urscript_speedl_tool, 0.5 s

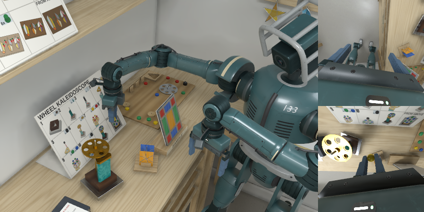R -128 898 1122, 0 100 0, 22 -1 98, 21. L 198 807 809, 0 100 0, -69 0 72, 110. Base. Camera 1145, 4 60 80, 100 -6 0

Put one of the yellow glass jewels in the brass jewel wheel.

speedl(in_tool([0.011, -0.181, 0.001, 0.01, 0.01, 0.09]), a=5) # right
rq_move(220) # right
speedl(in_tool([0.000, 0.000, 0.000, 0.00, 0.00, 0.00]), a=5) # left
rq_move(0) # left
set_base([0.000, 0.000, 0.000])
